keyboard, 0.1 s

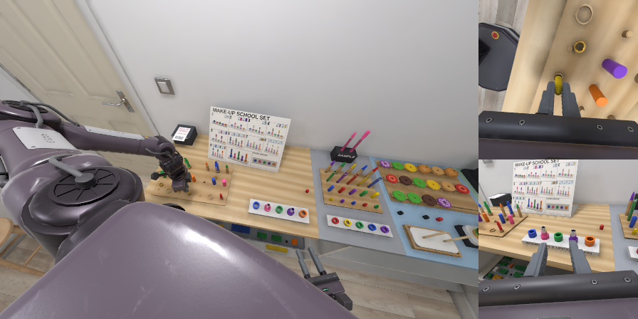R 225 626 76, -17 22 96, 99 0 17, 33. L -256 698 353, 1 100 -1, -12 1 99, 10. Base. Head 34 53. Camera 770, 0 80 60, 100 0 0

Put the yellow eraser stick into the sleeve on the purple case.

L> d9 r11 s2 x10
